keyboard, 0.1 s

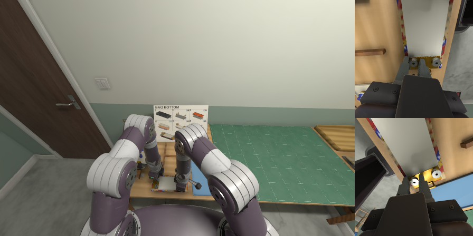R 29 832 275, 0 100 -1, 29 1 96, 25. L -124 831 333, 0 100 -1, -28 -1 -96, 25. Base. Camera 876, 0 69 72, 100 0 0

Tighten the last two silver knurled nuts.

R> r9 w1 L> r8 s1
